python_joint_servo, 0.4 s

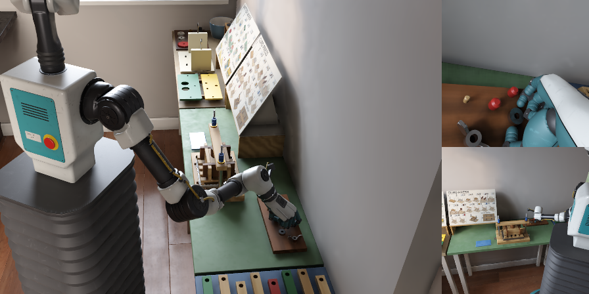R joints -2 34 73 -4 -68 95, 342 -586 12, 8 0 -100, -1 -100 0, 19, tips 16 23 107, 17 71 107, 6 44 74, -10 40 66, -22 39 60. Torso joints 440. Base. Camera -898 -841 1195, 76 31 -57, 40 -92 3
arm.servo_j([-0.033, 0.587, 1.278, -0.067, -1.188, 1.666])
arm.gripper.move(0.019)
arm.move_thumb(0.016, 0.023, 0.107)
arm.move_index(0.017, 0.071, 0.107)
arm.move_middle(0.006, 0.044, 0.074)
arm.move_ring(-0.010, 0.040, 0.066)
arm.move_little(-0.022, 0.039, 0.060)
torso.move(0.440)
base.move(0.000, 0.000, 0.000)

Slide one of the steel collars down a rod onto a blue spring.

arm.servo_j([-0.032, 0.585, 1.275, -0.070, -1.184, 1.668])
arm.gripper.move(0.012)
arm.move_thumb(0.017, 0.028, 0.106)
arm.move_index(0.018, 0.066, 0.107)
arm.move_middle(0.006, 0.044, 0.075)
arm.move_little(-0.021, 0.039, 0.060)
